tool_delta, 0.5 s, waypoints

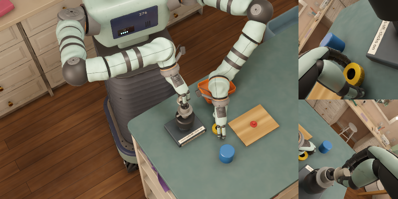R 21 1333 827, 0 100 0, 49 0 -87, 13, tips 13 26 105, 18 53 105, 3 51 105. L 162 1553 819, 0 100 0, -13 1 99, 60, tips 12 -3 105, 18 -75 105, 4 -75 105. Camera 1565, -6 85 53, 100 7 0

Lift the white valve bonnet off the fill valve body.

R427427499500500500487t501512497i499492498m501496498 L501501501499500500499t500500500i500500500m499501500
